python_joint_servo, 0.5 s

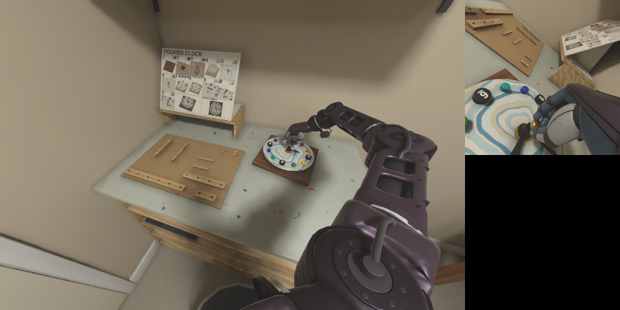R joints 83 85 -96 54 137 -61 -73, 420 -566 94, 7 4 -100, 89 46 8, 5, tips 13 29 104, 19 49 106, 5 45 105, -9 36 47, -18 35 43. Torso joints 609. Base. Head -34 44. Camera 119 -50 535, 60 -40 -69, -56 -83 0
arm.servo_j([1.443, 1.489, -1.667, 0.950, 2.398, -1.072, -1.273])
arm.gripper.move(0.005)
arm.move_thumb(0.013, 0.029, 0.104)
arm.move_index(0.019, 0.049, 0.106)
arm.move_middle(0.005, 0.045, 0.105)
arm.move_ring(-0.009, 0.036, 0.047)
arm.move_little(-0.018, 0.035, 0.043)
torso.move(0.609)
base.move(0.000, 0.000, 0.000)
head.move(-0.591, 0.760)

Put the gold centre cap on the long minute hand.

arm.servo_j([1.433, 1.489, -1.670, 0.949, 2.409, -1.066, -1.282])
arm.gripper.move(0.000)
arm.move_thumb(0.014, 0.044, 0.099)
arm.move_index(0.017, 0.038, 0.101)
arm.move_middle(0.005, 0.043, 0.104)
arm.move_ring(-0.009, 0.037, 0.047)
